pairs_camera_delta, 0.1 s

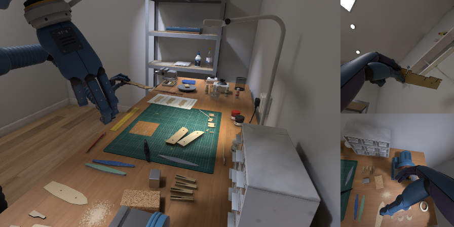R -155 -32 434, -10 59 80, 63 66 -41, 93, tips 15 -13 143, 23 95 142, 6 94 142, -9 32 71. L -236 -172 1184, 95 -15 -28, 25 91 33, 0, tips 14 -37 144, 23 -52 142, 6 -51 142, -9 -36 58. Camera 499, 4 -92 -40

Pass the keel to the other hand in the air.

R: position x=-3 y=+3 z=+23 rotation rx=+5.0 ry=+4.7 rz=+4.8 grip=-9 thumb thumb_x=+0 thumb_y=+5 thumb_z=-2 index index_x=+0 index_y=-5 index_z=+0 middle middle_x=+0 middle_y=-5 middle_z=+0 ring ring_x=+0 ring_y=+0 ring_z=+0 | L: position x=+4 y=+9 z=-53 rotation rx=+0.1 ry=+3.1 rz=+1.5 thumb thumb_x=+4 thumb_y=-34 thumb_z=-8 index index_x=-3 index_y=+18 index_z=-10 middle middle_x=-1 middle_y=+17 middle_z=-10 ring ring_x=+0 ring_y=+1 ring_z=+0
